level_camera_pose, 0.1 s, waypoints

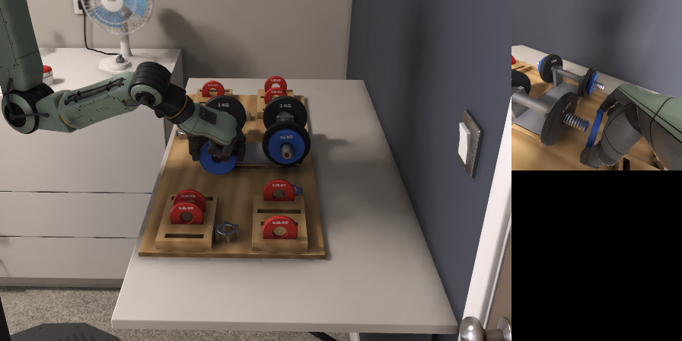R -82 643 1249, 1 93 36, 100 0 -2, 54, tips 19 6 149, 19 105 150, 8 54 76, -13 51 67. Base. Camera 738, 0 48 88, 100 -1 0
R480661562501593536600500498054t500500500i500500500m500500500r500500500 B500500500

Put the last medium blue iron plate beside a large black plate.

R479661563501593536600500498039t503531497i503469497
